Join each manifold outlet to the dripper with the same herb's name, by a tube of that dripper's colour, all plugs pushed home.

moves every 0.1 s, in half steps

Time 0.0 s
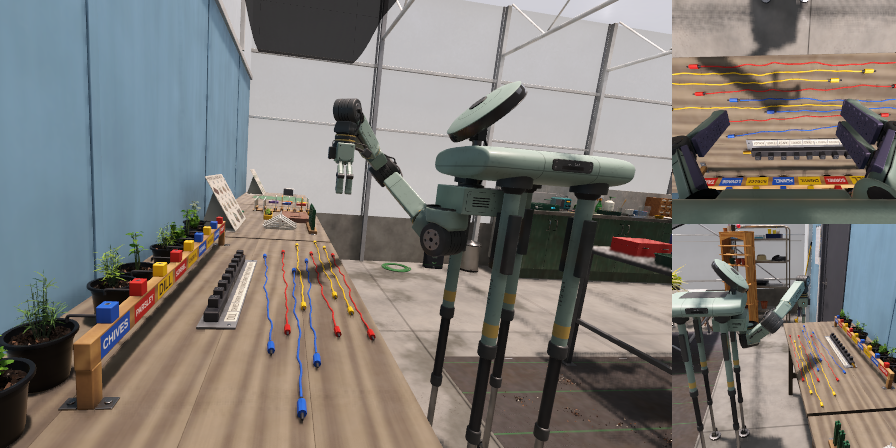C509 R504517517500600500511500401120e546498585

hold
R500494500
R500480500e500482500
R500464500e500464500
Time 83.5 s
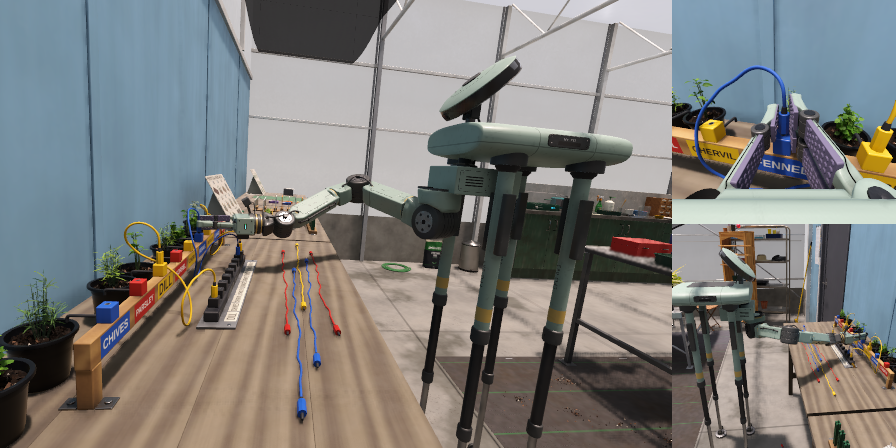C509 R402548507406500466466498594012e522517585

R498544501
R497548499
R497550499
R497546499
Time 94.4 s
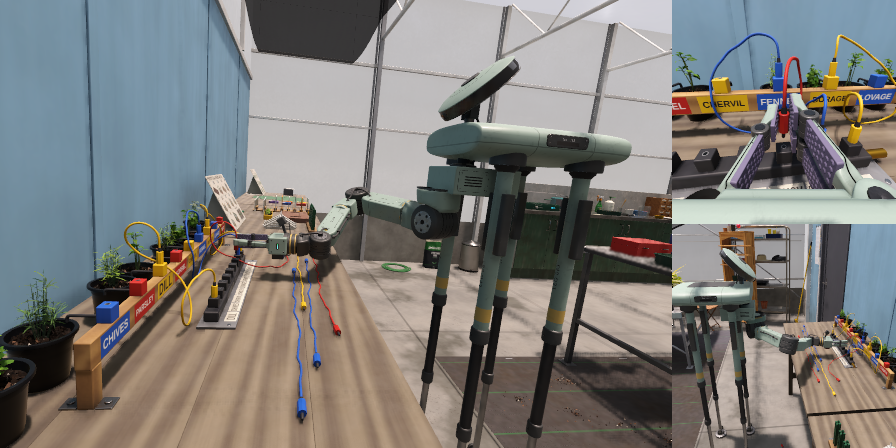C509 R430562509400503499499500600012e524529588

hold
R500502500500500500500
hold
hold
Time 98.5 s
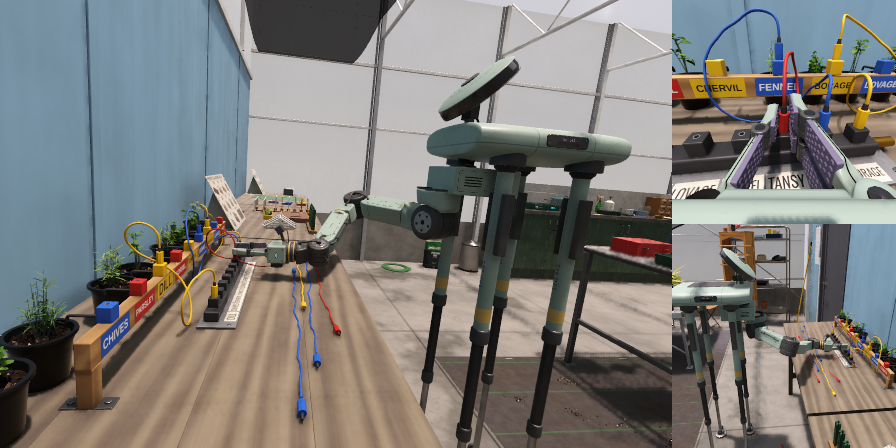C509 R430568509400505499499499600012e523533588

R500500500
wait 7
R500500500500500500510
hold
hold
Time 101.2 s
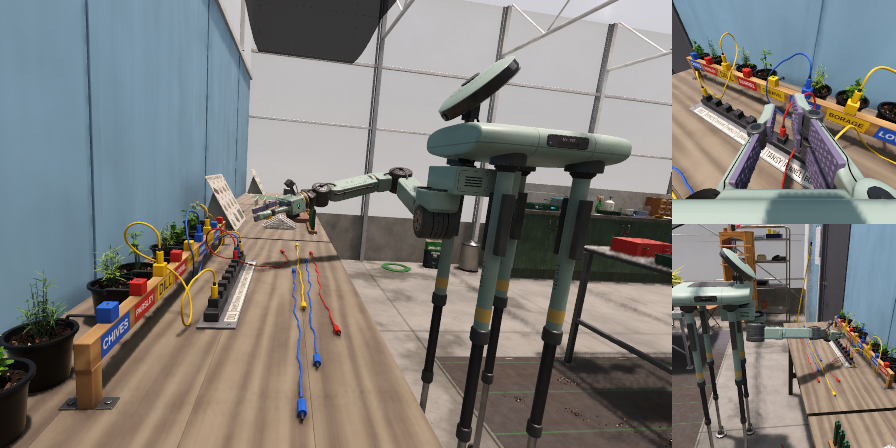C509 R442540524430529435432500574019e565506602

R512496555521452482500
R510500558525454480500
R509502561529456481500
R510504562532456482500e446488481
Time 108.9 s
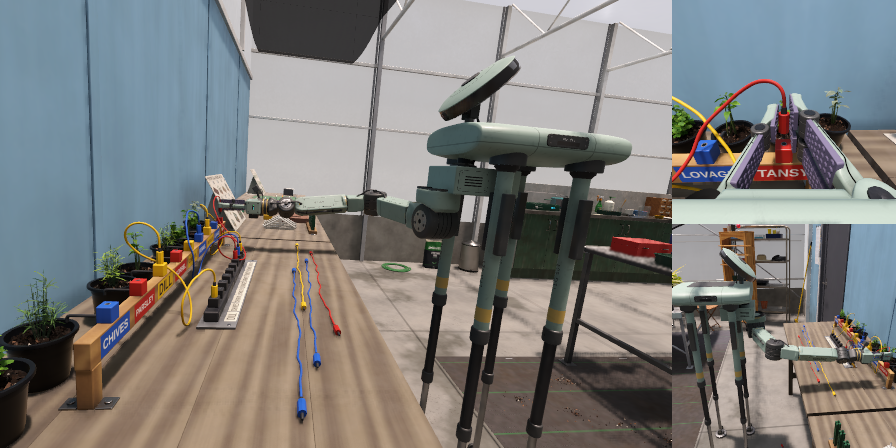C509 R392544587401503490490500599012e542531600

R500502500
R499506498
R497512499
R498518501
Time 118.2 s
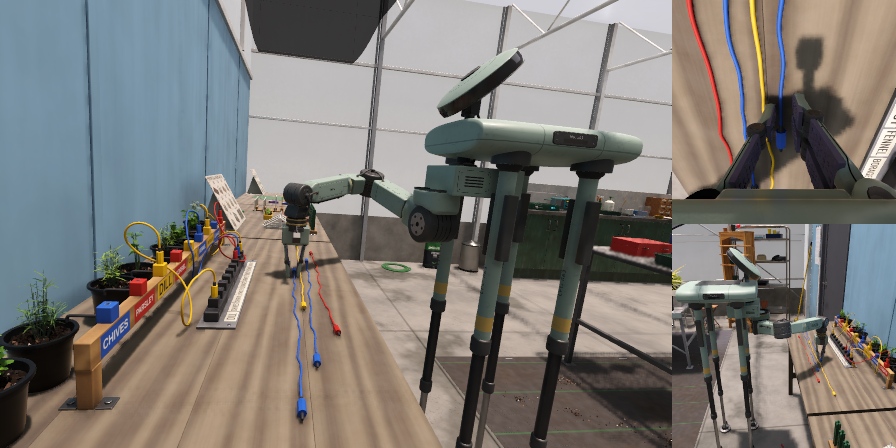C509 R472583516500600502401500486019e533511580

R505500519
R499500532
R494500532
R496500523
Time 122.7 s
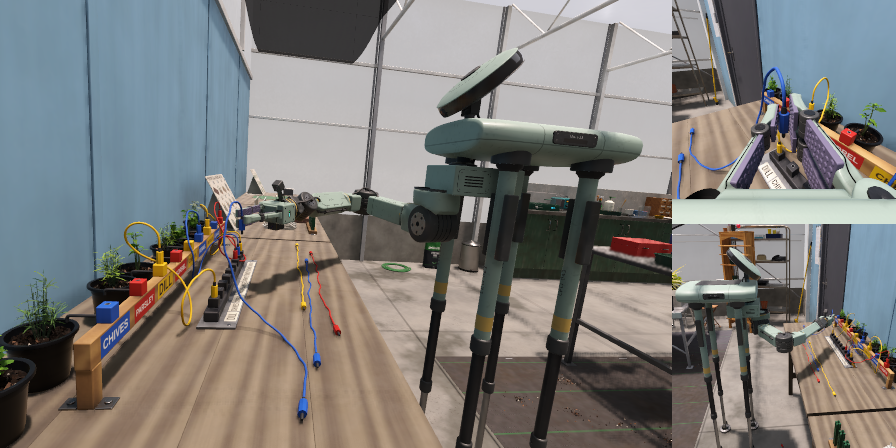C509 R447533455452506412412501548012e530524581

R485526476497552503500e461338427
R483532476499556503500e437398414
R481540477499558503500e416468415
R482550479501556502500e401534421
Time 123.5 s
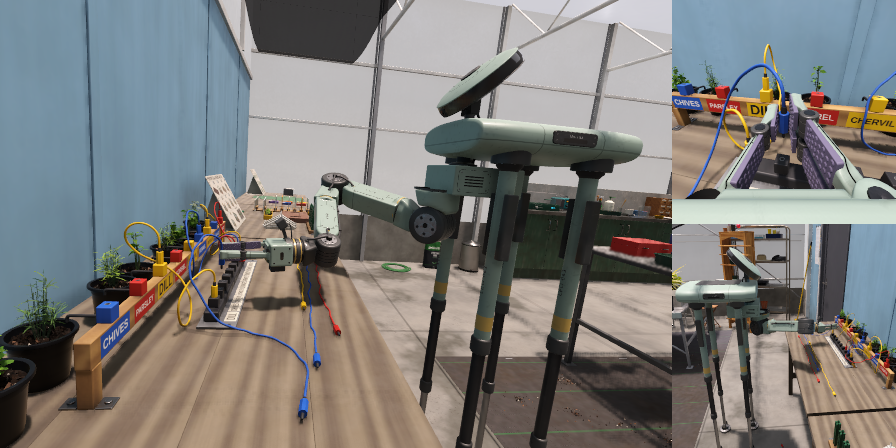C509 R439556446405503469469500595012e498519548

R496550495500508500500
R497522499
hold
hold
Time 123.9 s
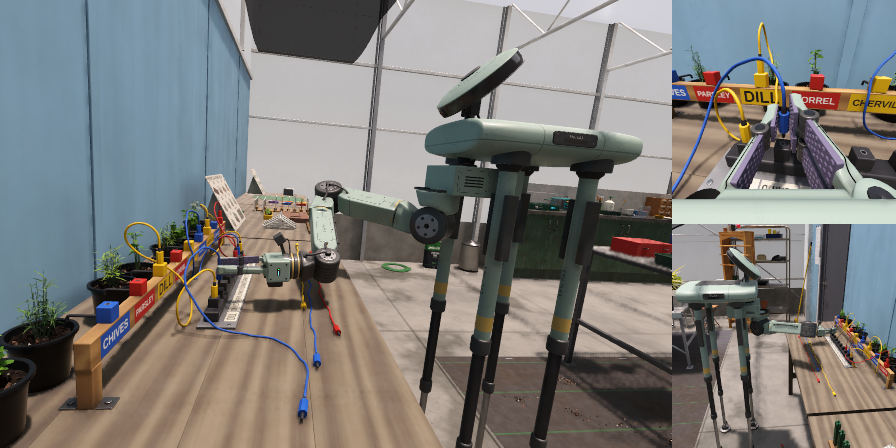C509 R438562446404503473473500596012e495524545

R499506498502500499500
R499512496504500499500
R501518496
R501520497
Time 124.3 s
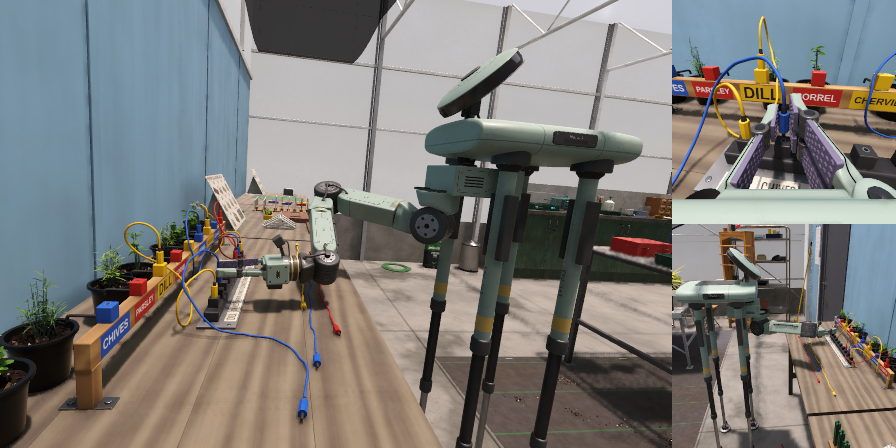C509 R438564445404504473473499596012e494525544

R500522500
R500524500
R500530500
R500532500
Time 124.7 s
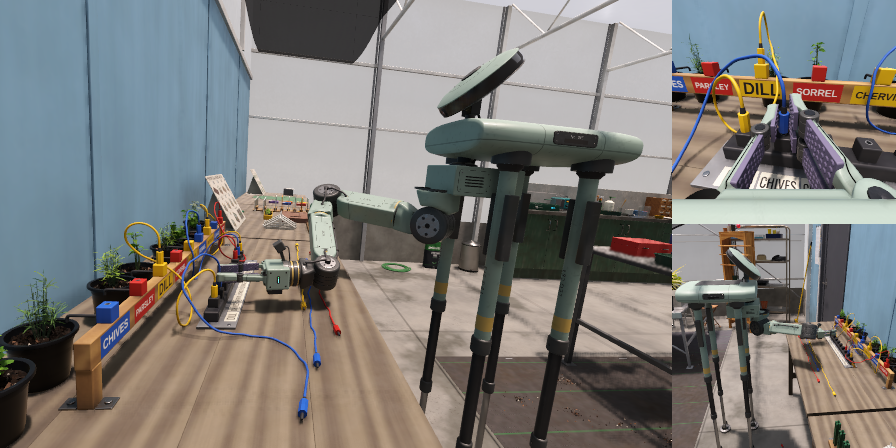C509 R439567445404501473473499596012e494528544

R497536499
R497538499
R497534499
R497536499
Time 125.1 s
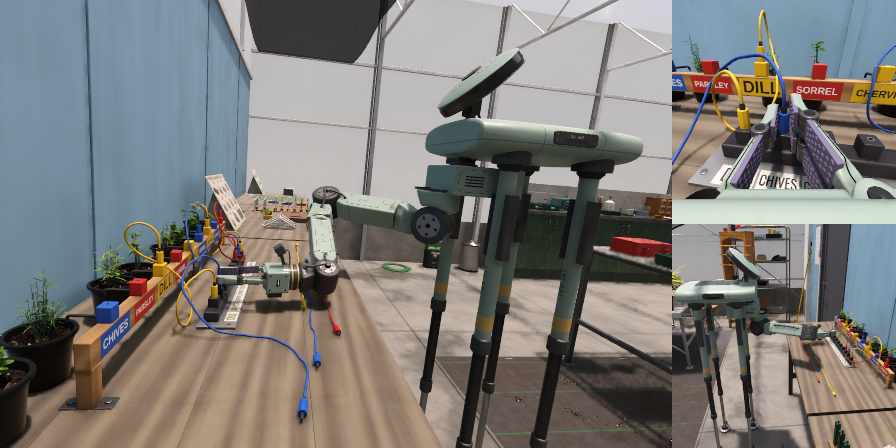C509 R439568445404500473473499596012e493530543

hold
hold
R497528499
R499518498
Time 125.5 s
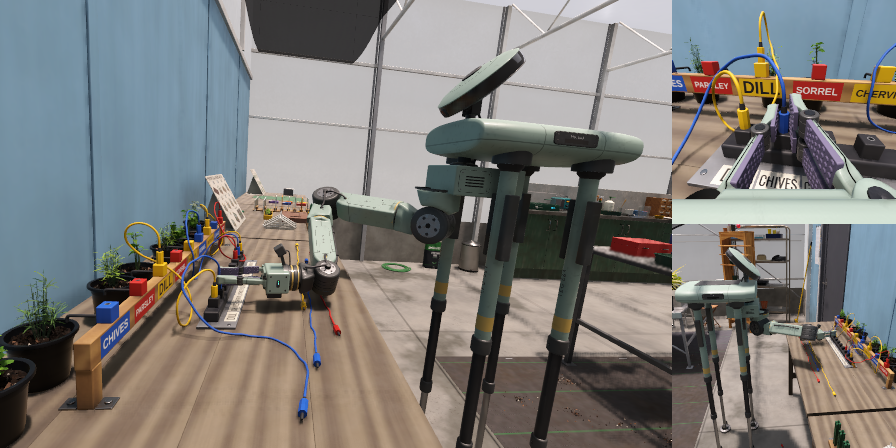C509 R439568445404499473473499596012e493530543

R499506498
R499496498
R499494498
hold
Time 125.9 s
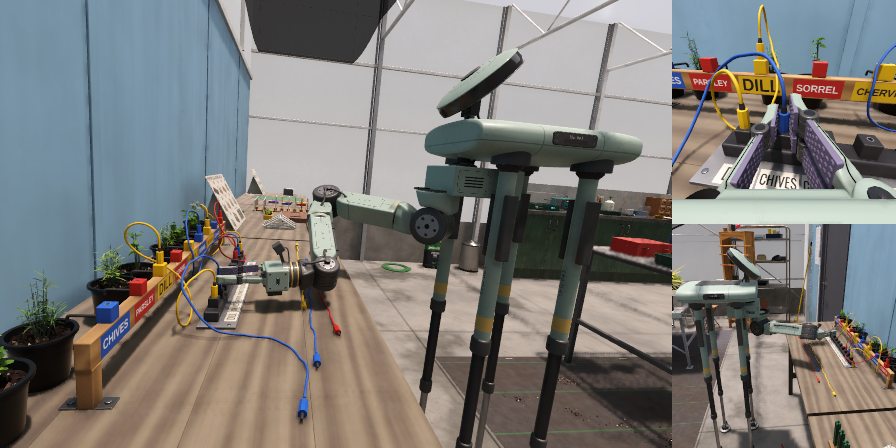C509 R438568445404504473473498596012e494528544

hold
R500500500500500500500
hold
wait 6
R500500500500500500510
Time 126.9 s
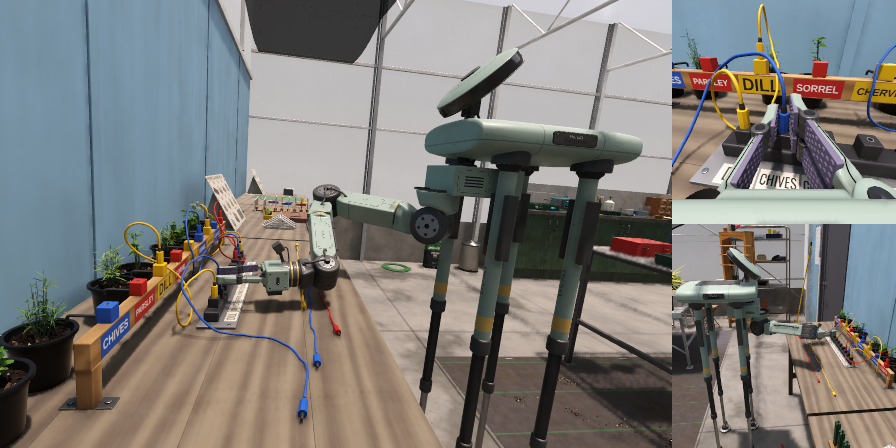C509 R438568445404504473473498596012e494528544

hold
hold
hold
hold
hold
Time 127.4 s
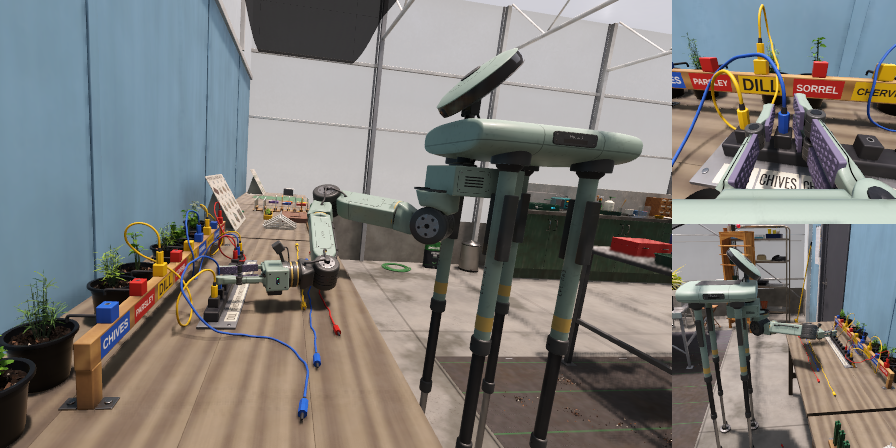C509 R438568445404504473473498596022e494528544

R524494508
R543484514
R540464511500500500497
R522442503500504494500
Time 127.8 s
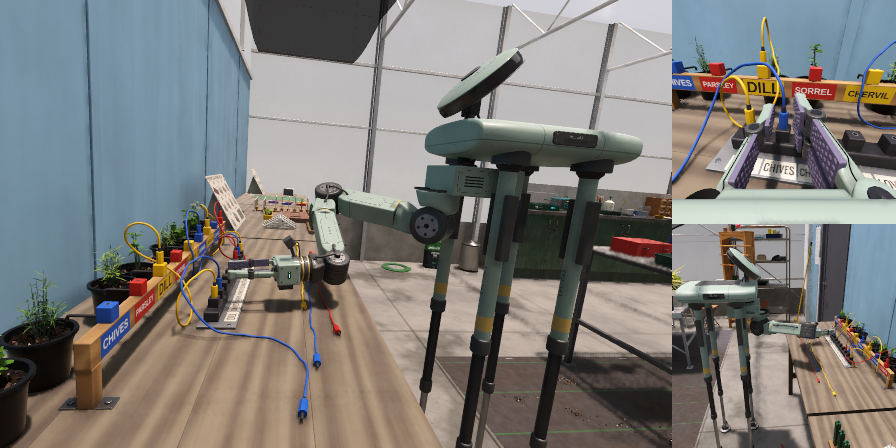C509 R445563447404505473473498596021e495526546

R516422490503512480500
R523414481507520466500
R530426470510522456500
R530446466508524452500e481454430
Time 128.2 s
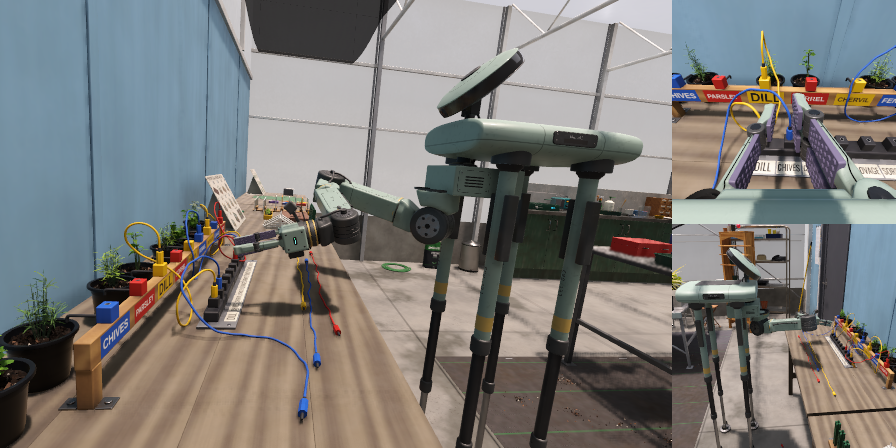C509 R450547443405530486486500599019e495515541

R530466459506526451500e476468415
R531476457503526450500
R534484452501526451500e481482405
R535490449499528451500e491466403
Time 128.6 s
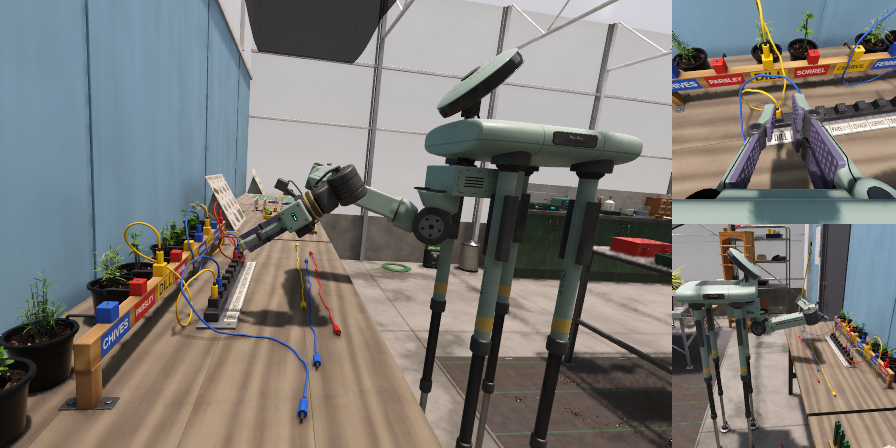C509 R455543435418557501502500600019e490510523

R535494445498528452500e495470404
R538496440496530453500e500474406
R540500434493530451500e505478407
R543502429490532455500e507488406
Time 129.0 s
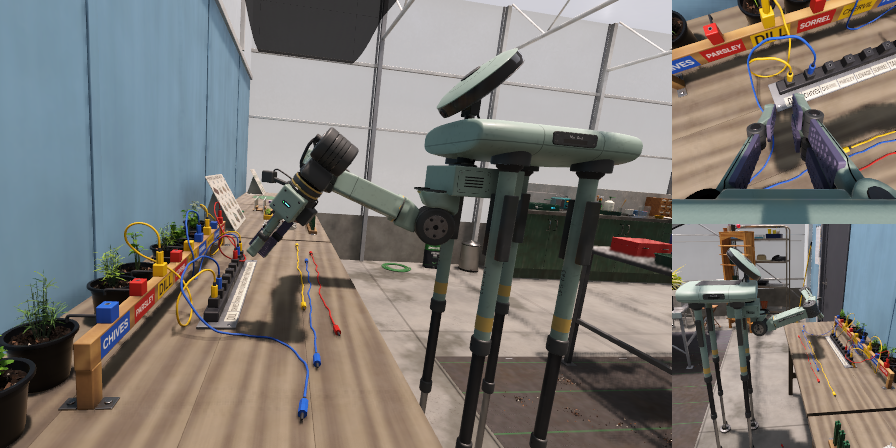C509 R463542421447583514525500597019e489504503

R544506427488534460500e512486415
R546510422486536460500e514494414
R547510417483538466500
R546512411482540468500
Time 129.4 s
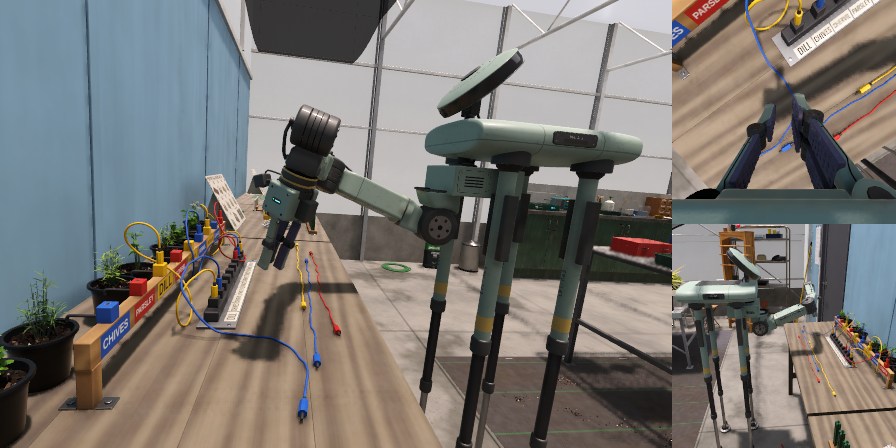C509 R471543406472595515547500588019e491503485

R546516411482542473500
R548518410481546477500e517524424
R547520413483548483500e520520433
R543522414484550486500e523518439
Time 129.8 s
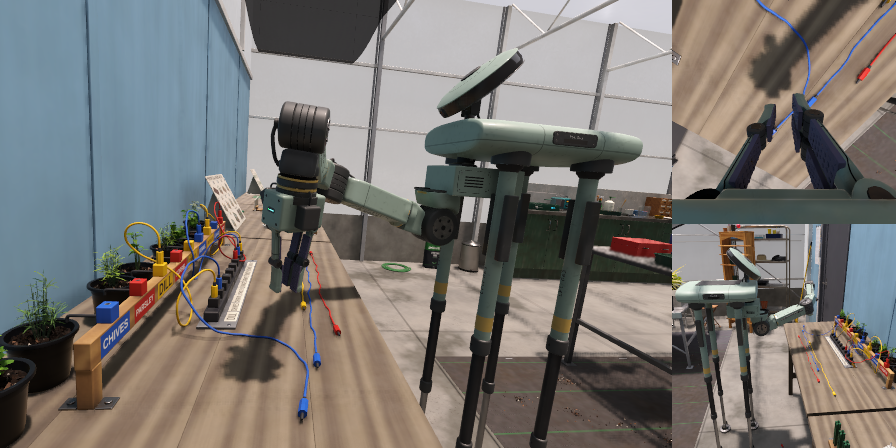C509 R482547385494599508576500565019e494509469

R540526417486552490500
R540530422487554494500
R536534430490554495500
R534542435490554497500
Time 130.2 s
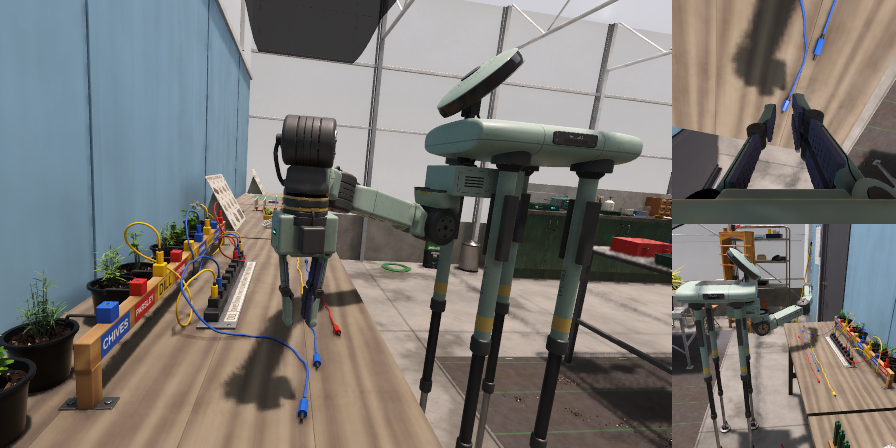C509 R489552371500600502593499537019e499513457

R526554444493552498500e516522469
R523568451494550500500
R514570469496536501500
R508566482498522501500
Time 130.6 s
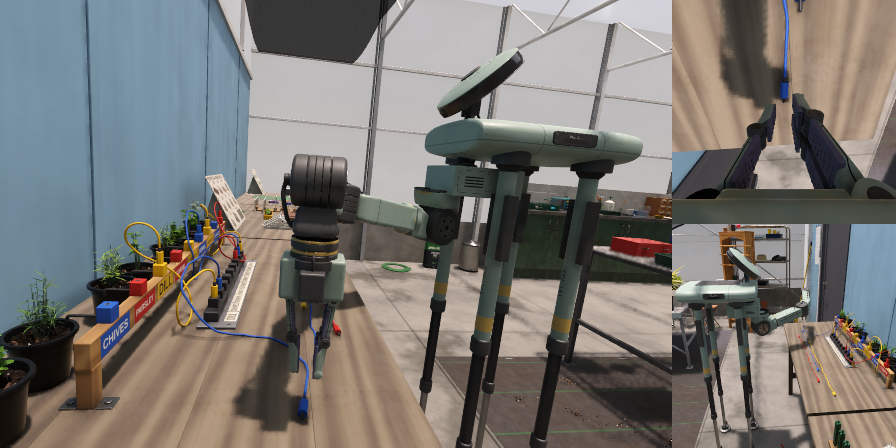C509 R493567361500600498600500502019e502519451

R502540495
hold
R500500500498500501500
hold
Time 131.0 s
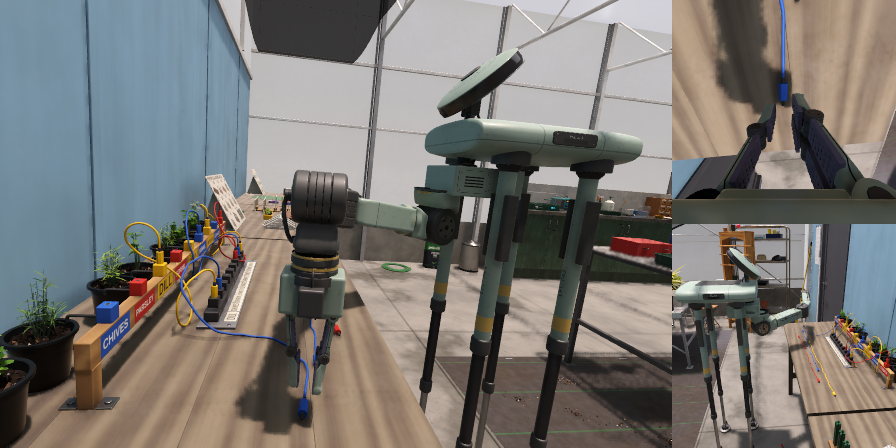C509 R494570360500600497600500500019e501522451

hold
R498532524
R496562542e464526547
R496564536501502497500
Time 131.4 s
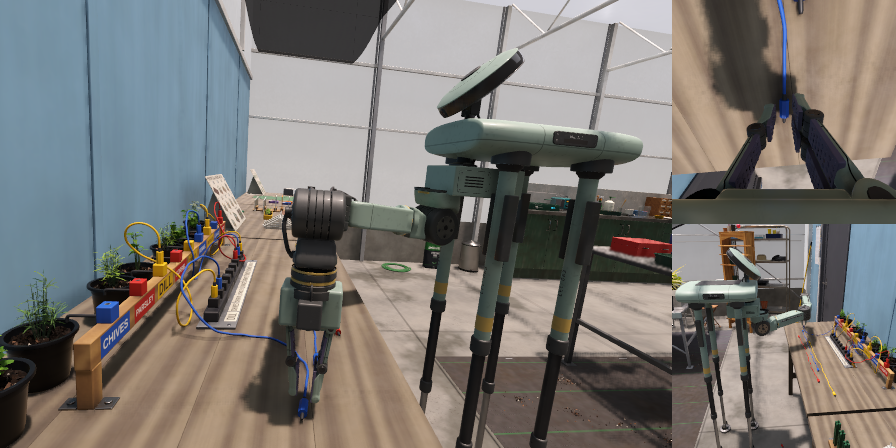C509 R493578366500600497600500500019e497525456

R498540513
R503522501
R500512500
R500506500
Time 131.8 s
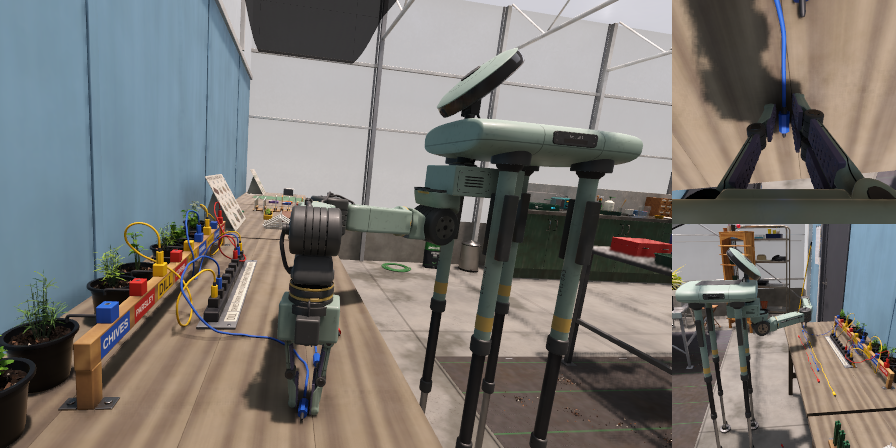C509 R493583366501600498600499499019e496528458

hold
R500500500500498500481
hold
hold
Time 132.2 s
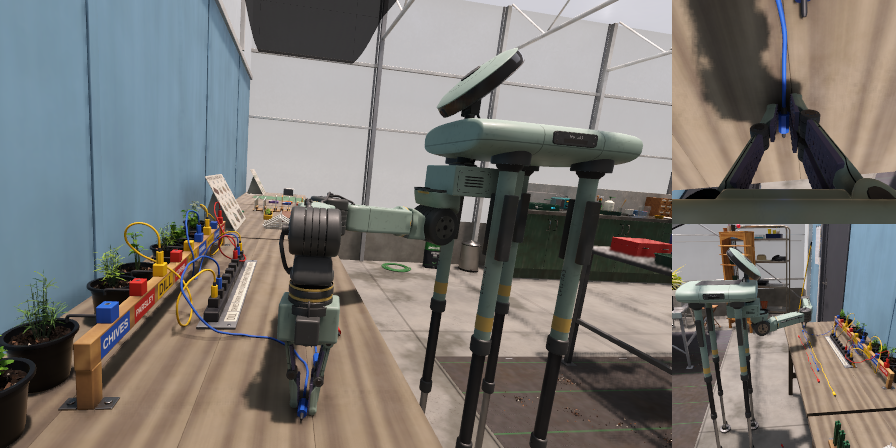C509 R493583366501600498600499500014e496528458

hold
hold
hold
hold
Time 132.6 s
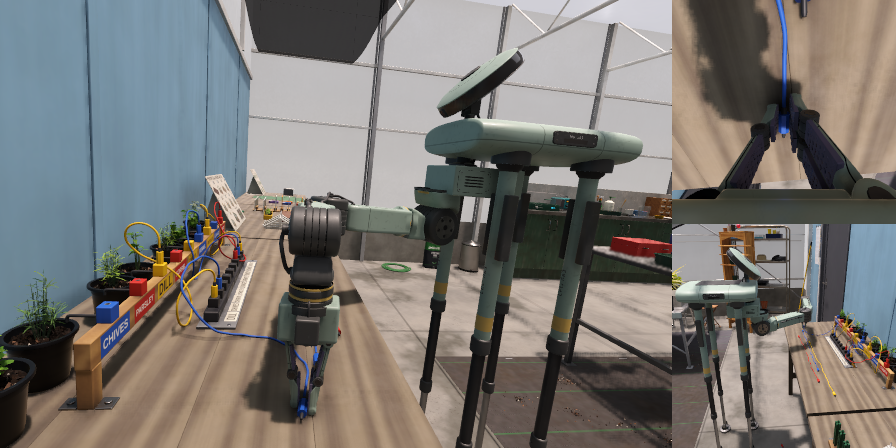C509 R493583366501600498600499500013e496528458

hold
hold
hold
R500474500
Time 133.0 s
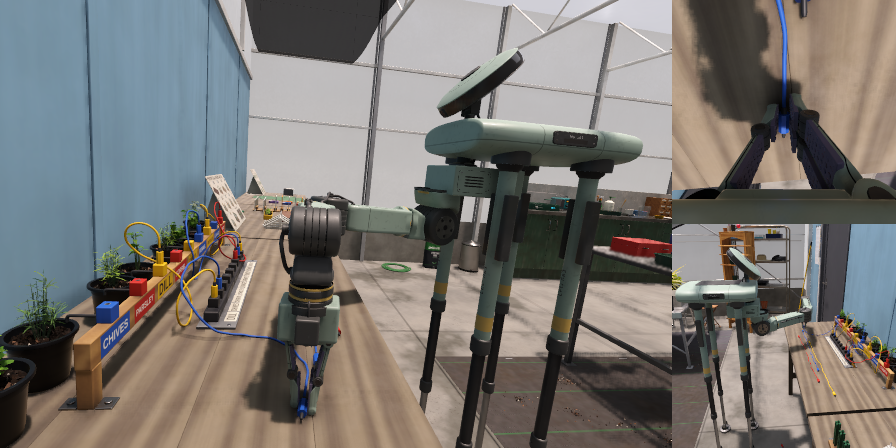C509 R493583366501600498600499500012e496528458

R497444499501494502500
R492408501505482502500e517450483
R486392503509468501500e527440473
R479390501513458502500e540438462
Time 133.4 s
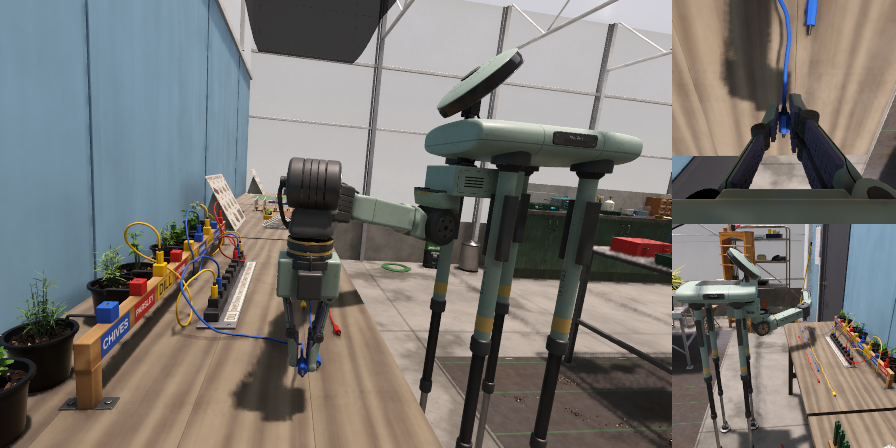C509 R491564366500600502599500516012e499519455

R475410503517452505500
R469424503518450508500
R465436504519450510500
R461442504519450512500
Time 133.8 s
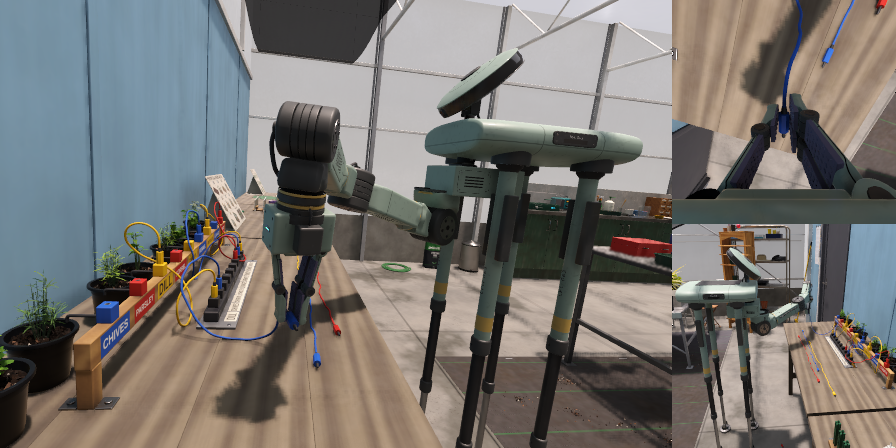C509 R485550367494599512589500545012e508510446

R459450504520450514500
R455452504519450518500
R448454504520452520500
R444456505520454525500
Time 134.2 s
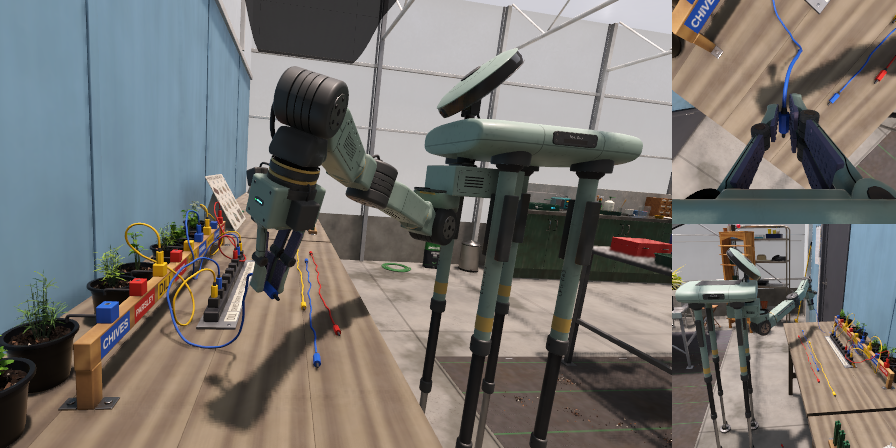C509 R475538368476595522566499575012e519506437

R442458504518456527500
R436460504517458530500
R431460504516460532500e487476522
R427460503515462537500e476474534
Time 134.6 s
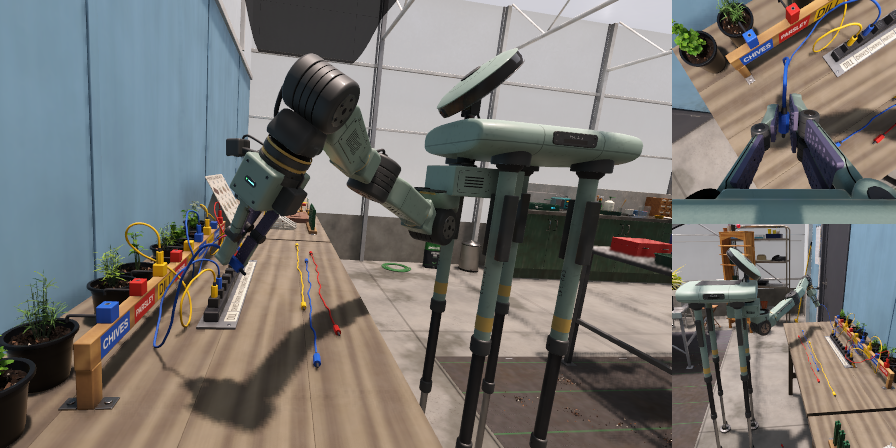C509 R462530370450584522541500591012e519502438

R423462504514466540500e470474541
R421466505513468542500
R419468506512470545500
R418474504509474548500e456494550
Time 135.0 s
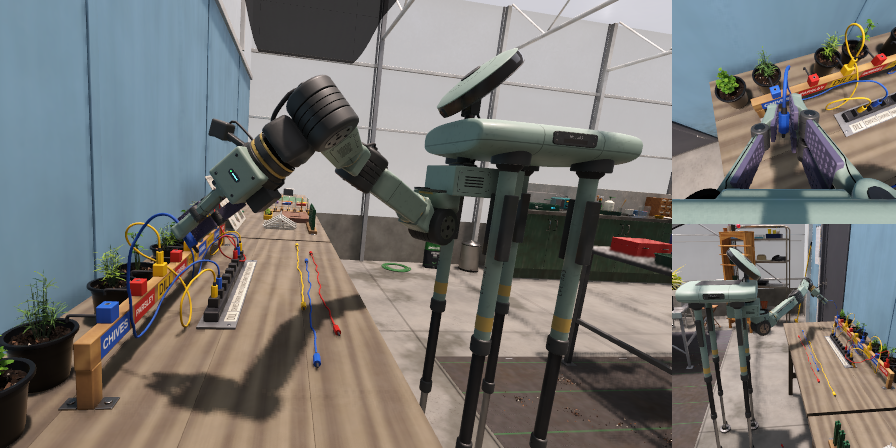C509 R446523371424563516520499598012e513497447

R420478503507478549500e454512549
R425488504505478549500e449524548
R427498503503478550500e448532551
R431516504501480551500e452536549
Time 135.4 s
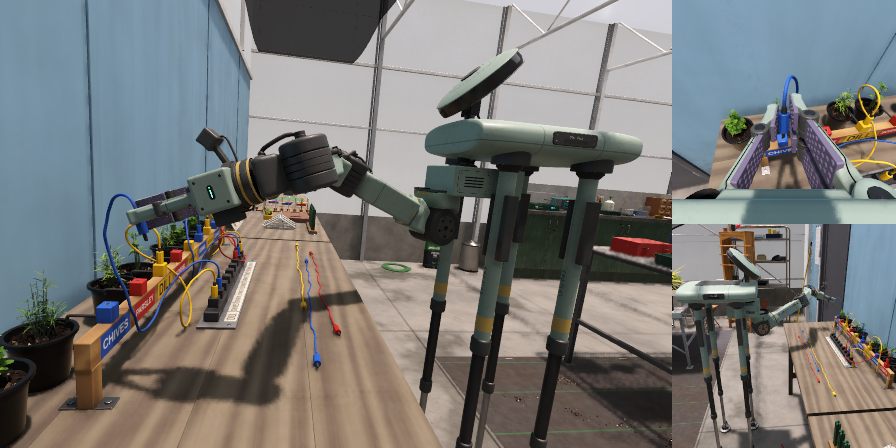C509 R430521372405532505505500600012e503501457

R439538503499480549500e460534542
R449572501499480543500e465542532
R462598501497482533500e471552519
R479600501499488520500
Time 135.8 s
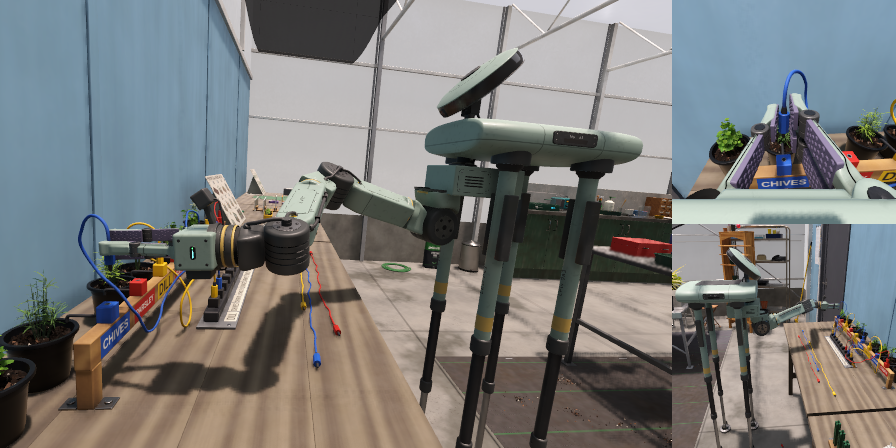C509 R421534373400507493493500600012e496510464

R492576501499494509500
R500538500
hold
hold
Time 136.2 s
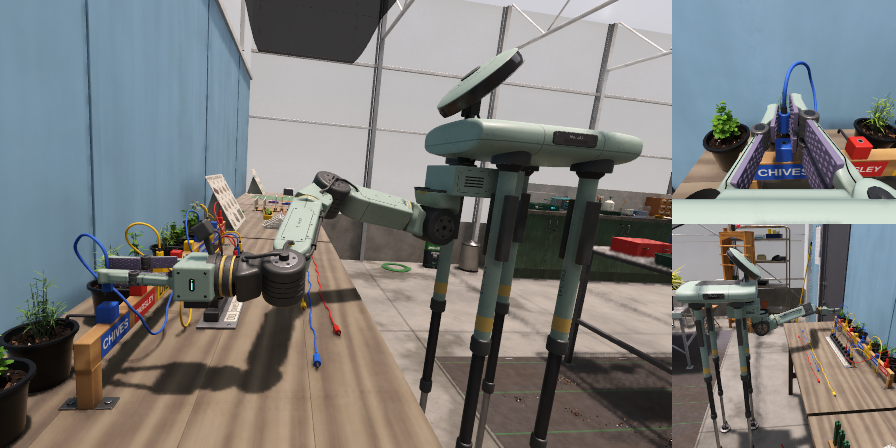C509 R420544373400503491491500600012e495516464

hold
hold
R498504501502500499500
R496510499504500499500
R496518499
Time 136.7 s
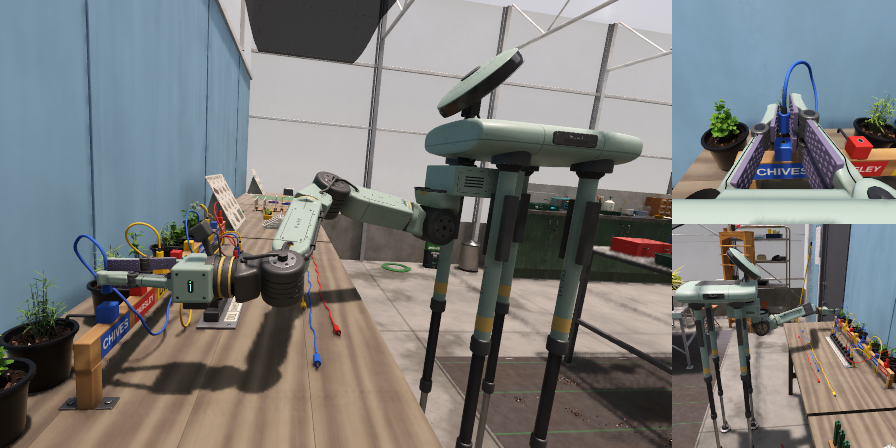C509 R420545373400504491491499600012e495516464

R498520501
R500522500
R500526500
R500530500
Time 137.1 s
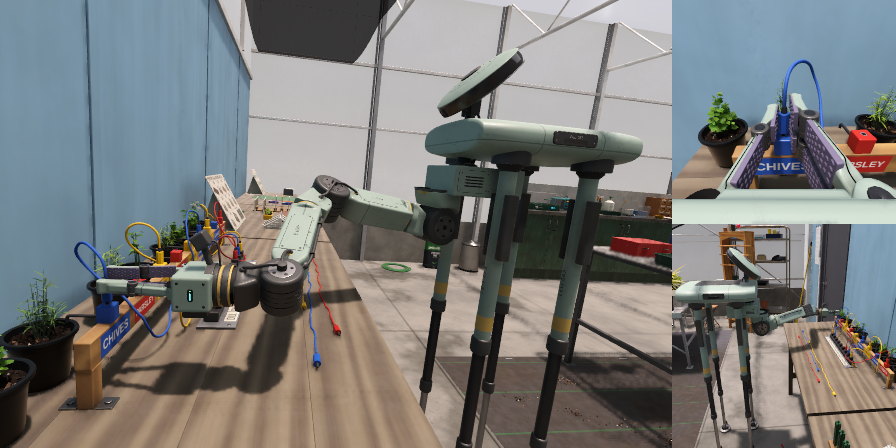C509 R420548373400502491491499600012e494519463

R500534500
R499538498
R497542499
R497542499
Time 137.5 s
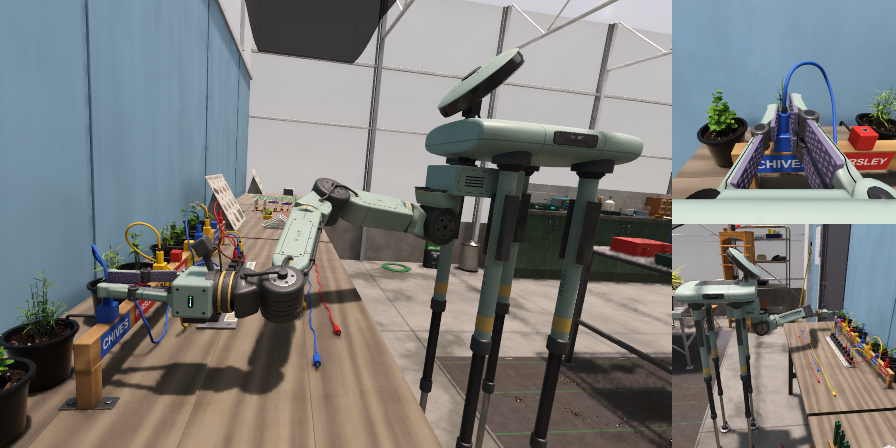C509 R420549373400500491491499600012e494520463

R497542499
R497544499
hold
hold
R497532499
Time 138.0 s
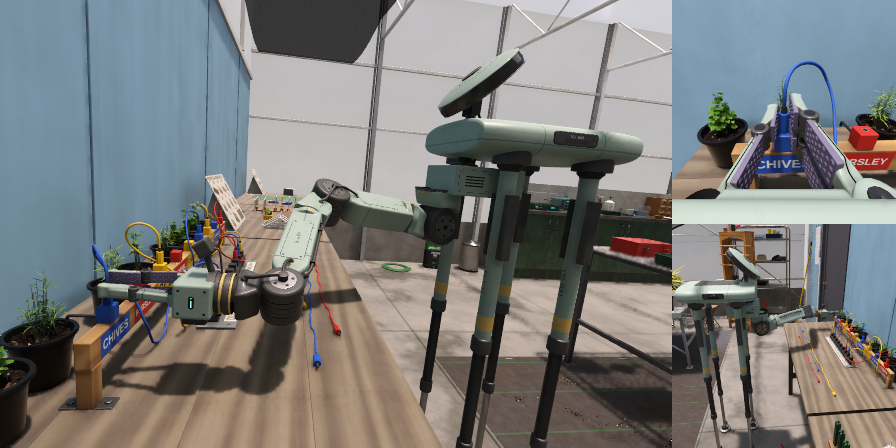C509 R420550373400499491491499600012e494521462

R497520499e501490502
R497508499
R497496499
R498494501
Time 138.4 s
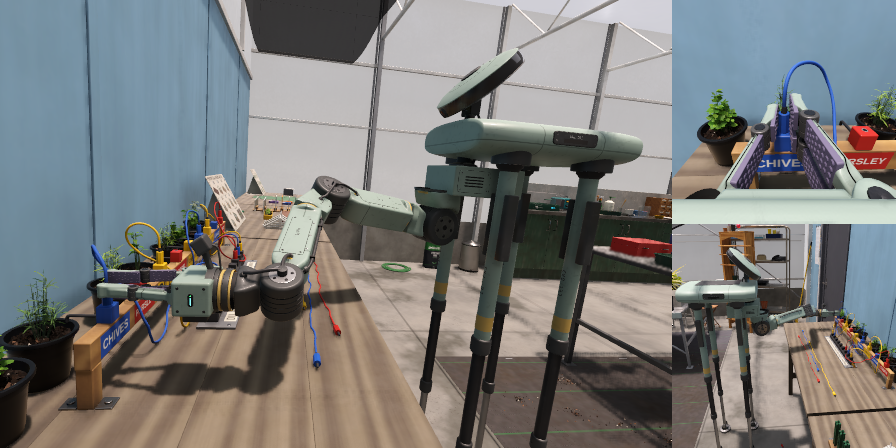C509 R420549373400503491491498600012e495519463

R498494501
hold
hold
R500500500
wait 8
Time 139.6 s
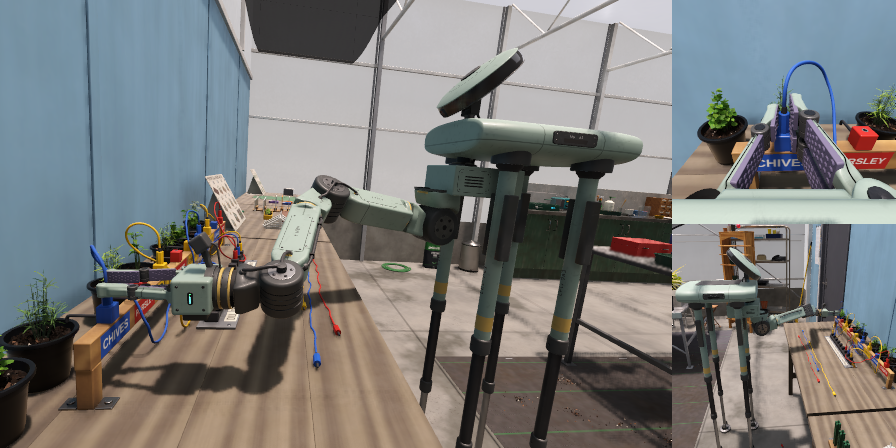C509 R420549373400504491491499600012e494518463

hold
hold
hold
R500500500500500500510
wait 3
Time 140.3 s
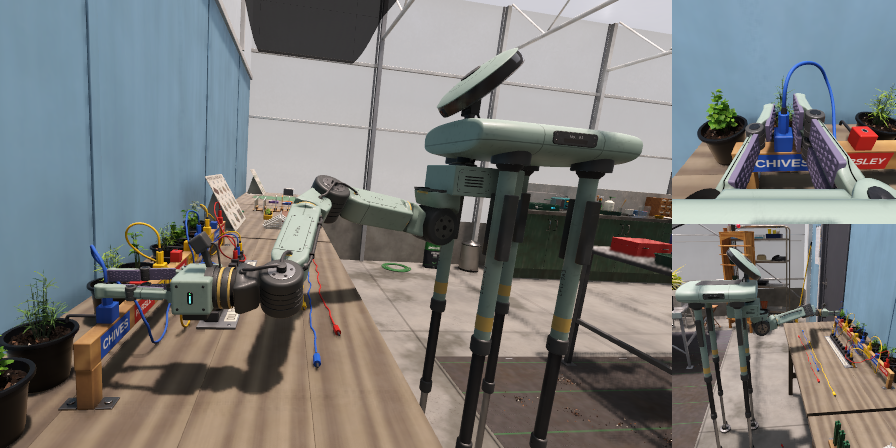C509 R420549373400504491491499600021e494518463

hold
hold
R524494502
R544484505
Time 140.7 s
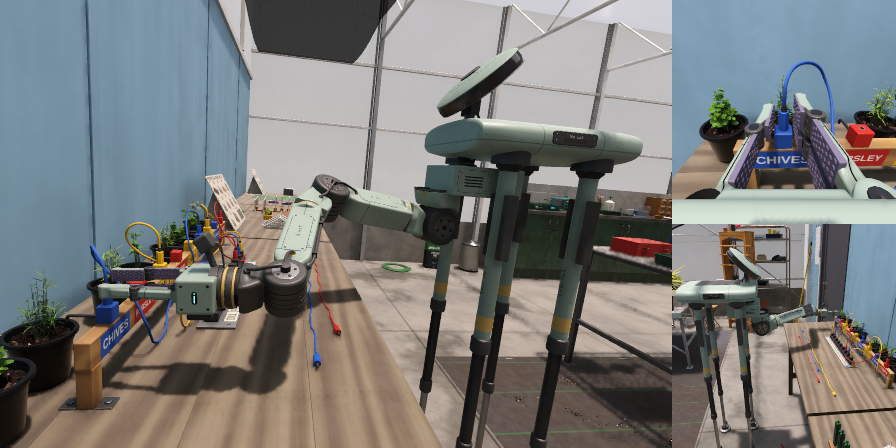C509 R421549373400504491491498600022e494518463

R543464506501500496497
R529446509500502489500
R529438515501506474500
R540440522502510459500
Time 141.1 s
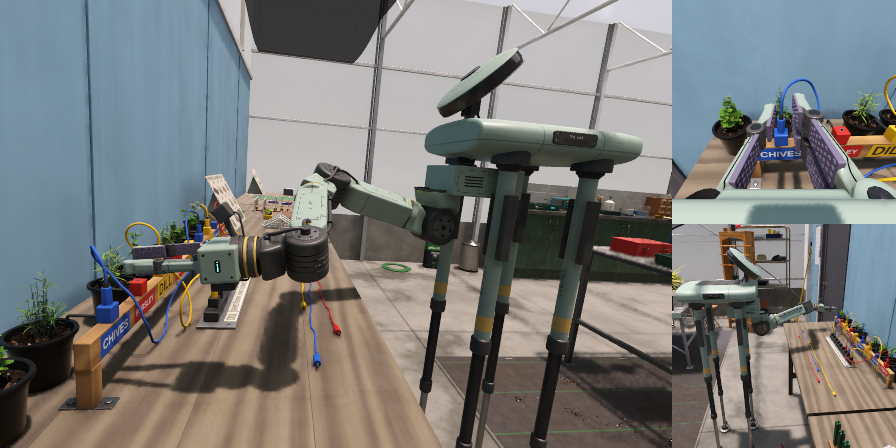C509 R429540375401512492492499600020e495511467

R548454527503512450500e501468521
R549474531503512448500e497486516
R552490532502514446500
R553496536500516447500
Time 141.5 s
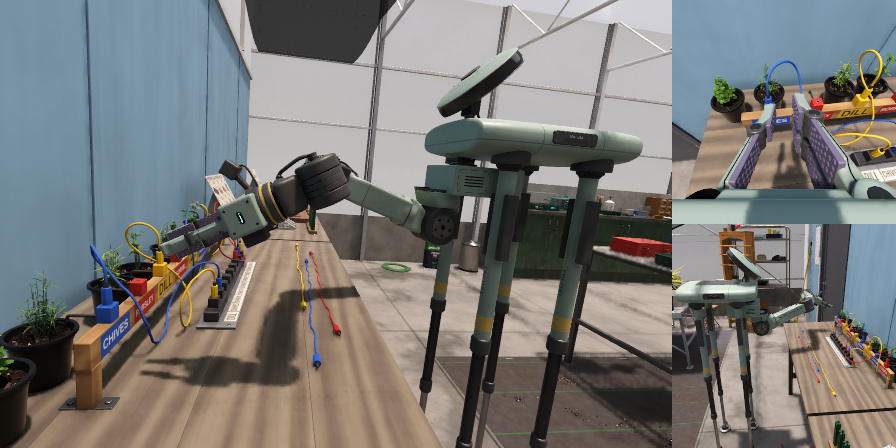C509 R441533381414551501501500600019e495505471

R558502537499518449500
R559508540499518449500e503488503
R562512541497522450500e502490506
R565514545495524451500e496500508
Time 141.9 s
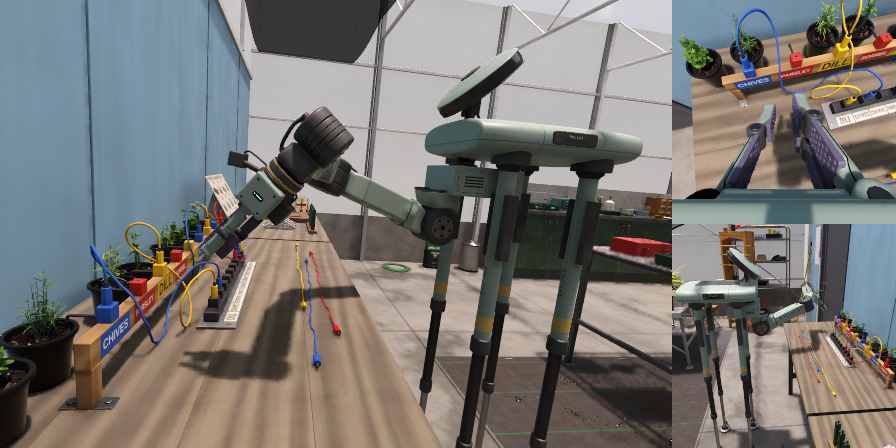C509 R454534389437577509515501599019e495503472

R570518547493528451500e490512514
R571522549492530454500e489506527
R573522550489534457500e490490538
R577524553488538460500e490482550
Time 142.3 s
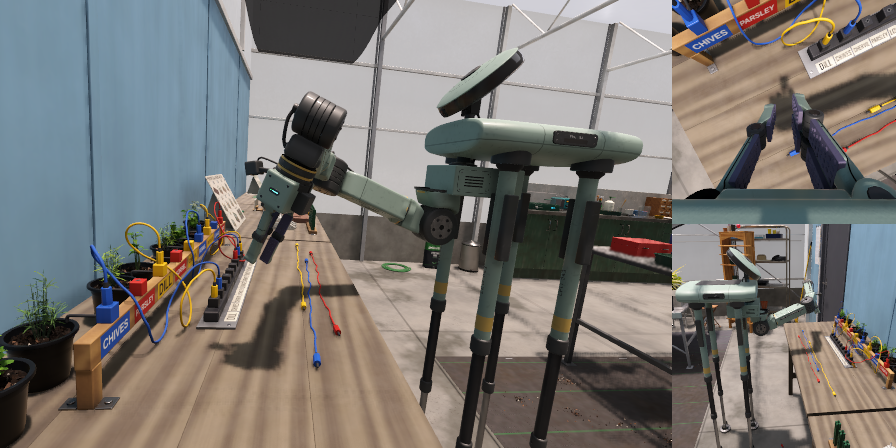C509 R469538398466593512535501594019e493504478

R577526553487540464500e489488557
R578530552486544467500e483506564
R576532551485546471500e478522563
R573534550485548476500e479528565
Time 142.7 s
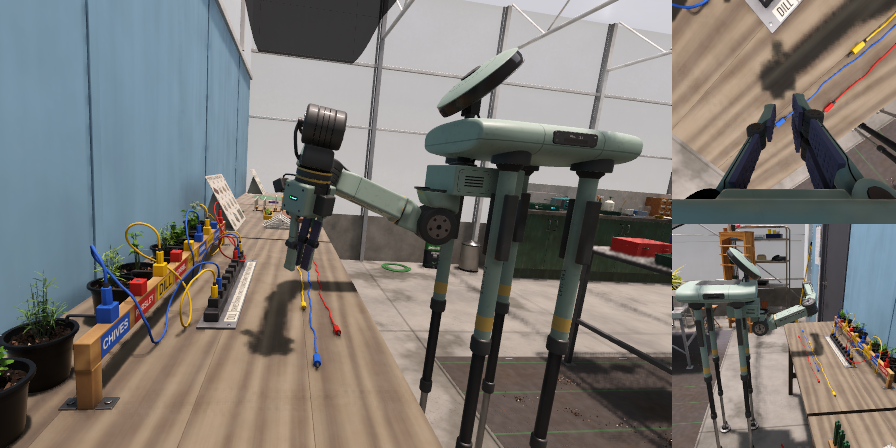C509 R485544409488599508561501579019e490504490

R571536549486552479500e483528566
R568540546488552483500e487526564
R562544541490554489500
R557550539493554492500
